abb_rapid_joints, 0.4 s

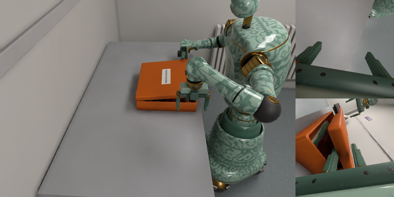R joints 8 51 -9 120 -65 63 0, 406 -157 116, 14 99 -2, 13 0 99, 33. L joints 136 83 -107 125 -122 125 -90, 390 376 181, 0 0 -100, -100 -2 0, 109. Torso joints 224. Base. Camera 501 1170 861, 8 -78 -62, -100 -8 -2
T_ROB_R: MoveAbsJ [8.3,51.1,-9.1,120.0,-64.7,63.2,0.4], vmax, fine, tool0;
T_ROB_R: g_MoveTo 32.7;
T_ROB_L: MoveAbsJ [135.9,82.6,-106.7,125.0,-121.6,125.3,-90.1], vmax, fine, tool0;
T_ROB_L: g_MoveTo 109.1;
Set_torso [224.3];
Set_base [0.0,0.0,0.0];

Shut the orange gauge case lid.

T_ROB_R: MoveAbsJ [7.3,49.9,-9.4,118.6,-65.2,64.3,-4.7], vmax, fine, tool0;
T_ROB_R: g_MoveTo 32.1;
